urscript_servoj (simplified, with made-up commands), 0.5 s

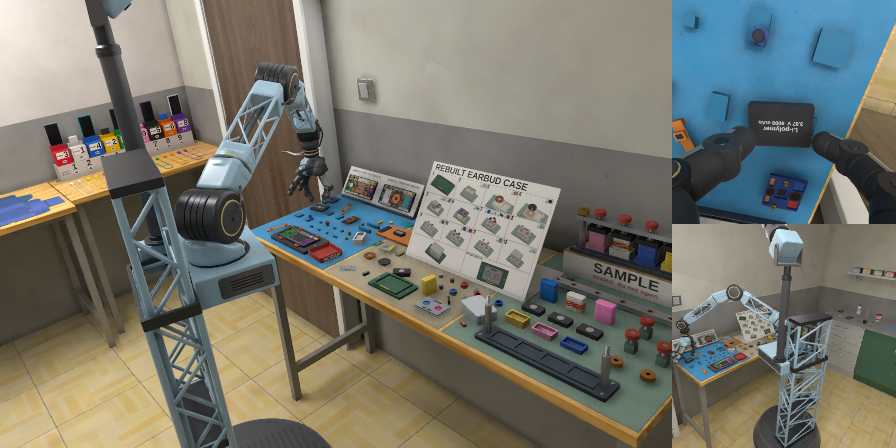R joints -41 56 16 74 -17 53 -55, 587 625 57, -1 -1 -100, -43 90 0, 48, tips 0 -37 176, 30 124 157, 0 35 178, -30 124 157. Torso joints 555. Camera -138 -1312 851, 34 85 -41, 90 -42 -12
servoj([-0.7091, 0.9848, 0.2809, 1.2879, -0.2932, 0.9175, -0.9664])
rq_move(175)
set_thumb([0.000, -0.037, 0.176])
set_index([0.030, 0.124, 0.157])
set_middle([0.000, 0.035, 0.178])
set_ring([-0.030, 0.124, 0.157])
set_torso([0.555])

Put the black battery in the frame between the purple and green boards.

servoj([-0.7087, 0.9969, 0.2801, 1.2918, -0.2973, 0.8989, -0.9687])
rq_move(173)
